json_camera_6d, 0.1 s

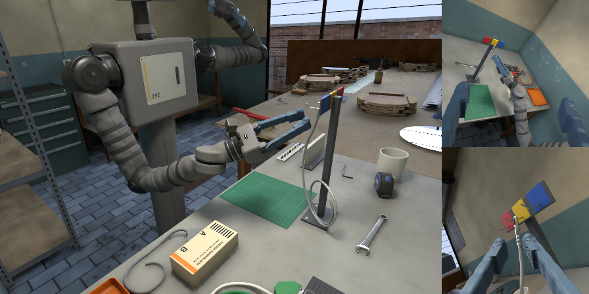R 197 -67 638, 90 -40 -18, 15 66 -73, 23. L 27 -479 951, 18 68 -71, -89 -20 -42, 124. Camera 495, -5 -91 -42
{"right": {"position": [0.197, -0.067, 0.638], "rotation": [-0.416, -0.629, -0.656, 0.150, 0.665, -0.732], "gripper": 0.023}, "left": {"position": [0.027, -0.479, 0.951], "rotation": [0.426, -0.704, -0.569, -0.887, -0.200, -0.416], "gripper": 0.124}}

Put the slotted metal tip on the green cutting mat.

{"right": {"position": [0.219, -0.069, 0.637], "rotation": [-0.416, -0.624, -0.661, 0.150, 0.670, -0.727], "gripper": 0.023}, "left": {"position": [0.027, -0.479, 0.951], "rotation": [0.425, -0.704, -0.569, -0.887, -0.200, -0.416], "gripper": 0.124}}
